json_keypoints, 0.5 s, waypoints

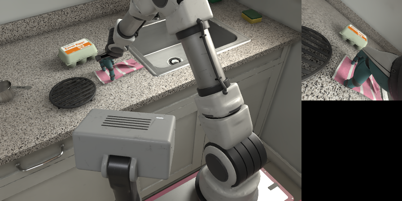R 910 -13 930, 3 0 -100, 100 7 3, 41, tips 16 6 124, 15 80 125, 6 44 74, -10 41 66. Camera -6 271 1625, 65 -34 -68, -49 -87 -4
{"arm": {"points": [906.8, -12.5, 1049.5, 880.3, -14.9, 928.6, 940.7, -10.6, 930.5], "thumb": [15.7, 6.5, 123.7], "index": [15.3, 80.2, 125.1], "middle": [6.5, 43.8, 74.0], "ring": [-10.0, 40.6, 65.7]}}

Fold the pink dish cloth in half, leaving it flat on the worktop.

{"arm": {"points": [914.2, -12.3, 1050.3, 879.8, -15.2, 929.1, 956.7, -9.8, 931.6], "thumb": [14.8, -5.8, 122.9], "index": [15.2, 92.0, 125.2], "middle": [6.5, 43.7, 73.8], "ring": [-10.1, 40.5, 65.4]}}
